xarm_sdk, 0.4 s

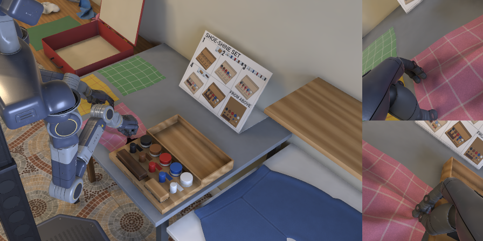R 394 -13 35, 2 11 -99, 100 5 2, 0, tips 14 47 120, 24 43 123, 6 58 123, -10 43 56, -22 41 51. L 381 177 19, 2 -6 -100, -100 -7 -2, 60, tips 15 -9 125, 24 -85 126, 7 -84 125, -9 -40 66, -22 -39 60. Base. Camera -196 -1164 1290, 45 59 -67, 82 -58 4
right.set_servo_cartesian([394.1, -12.5, 35.4, 178.6, -6.0, 93.1])
right.set_gripper_position(0)
right.move_thumb(13.5, 47.2, 119.9)
right.move_index(23.8, 42.9, 123.0)
right.move_middle(5.8, 58.3, 122.8)
right.move_ring(-10.0, 42.6, 55.7)
right.move_little(-21.7, 41.5, 50.9)
left.set_servo_cartesian([381.2, 177.0, 19.0, -179.0, -3.3, -85.8])
left.set_gripper_position(534)
left.move_thumb(15.2, -9.1, 124.8)
left.move_index(23.8, -84.6, 125.7)
left.move_middle(6.6, -84.2, 125.3)
left.move_ring(-9.5, -40.1, 66.0)
left.move_little(-21.5, -38.9, 60.0)
base.move(0.0, 0.0, 0.0)

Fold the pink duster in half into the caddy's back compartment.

right.set_servo_cartesian([394.0, -12.4, 35.4, 178.6, -6.0, 93.1])
right.move_thumb(17.6, 61.4, 113.0)
right.move_index(18.7, 34.5, 118.6)
right.move_middle(6.1, 51.7, 120.1)
right.move_ring(-10.5, 42.1, 55.7)
right.move_little(-21.2, 41.5, 50.9)
left.set_servo_cartesian([381.0, 176.2, 14.6, -179.0, -3.3, -85.8])
left.set_gripper_position(532)
left.move_thumb(15.3, -9.3, 124.8)
left.move_index(23.8, -84.9, 125.6)
left.move_middle(6.5, -84.3, 125.3)
left.move_little(-21.4, -38.9, 60.1)
